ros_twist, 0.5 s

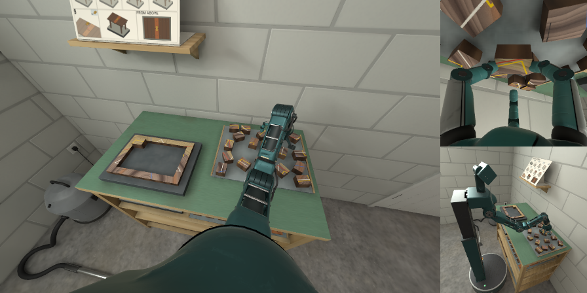R 671 -115 89, 34 30 -89, -23 95 23, 66, tips 0 -39 153, 34 20 152, -39 23 152. Base. Camera 106 15 631, 64 13 -76, 20 -98 0

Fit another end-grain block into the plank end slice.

twist: {linear: {x: 0.100, y: 0.129, z: 0.096}, angular: {x: 0.64, y: -0.25, z: -0.84}}
gripper: {position: 0.052}
thumb: {thumb_x: 0.000, thumb_y: 0.000, thumb_z: 0.000}
index: {index_x: 0.000, index_y: 0.000, index_z: 0.000}
middle: {middle_x: 0.000, middle_y: 0.000, middle_z: 0.000}
cmd_vel: {linear: {x: 0.000, y: 0.000}, angular: {z: 0.000}}
